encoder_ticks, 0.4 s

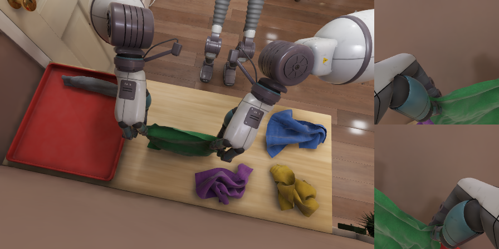R joints 76 42 -25 106 36 -82 32, 846 -304 224, 23 3 -97, 97 -3 23, 0, tips 20 50 153, 30 62 155, 5 59 153. L joints 122 27 -93 97 46 -57 82, 858 -97 225, 20 -28 -94, -97 10 -23, 0, tips 18 -52 153, 30 -63 155, 6 -63 154. Torso joints 401. Base. Camera 980 -177 765, -29 -1 -96, -14 99 3
2913,2529,1760,3251,2453,1118,2411,0,20,50,153,30,62,155,5,59,153,3435,2359,995,3155,2575,1395,2980,0,18,-52,153,30,-63,155,6,-63,154,401,0,0,2048

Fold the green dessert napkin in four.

2862,2546,1770,3293,2431,1147,2431,0,26,84,137,28,37,143,7,50,148,3411,2372,991,3197,2510,1385,3019,0,26,-87,136,29,-38,143,7,-52,148,401,0,0,2048
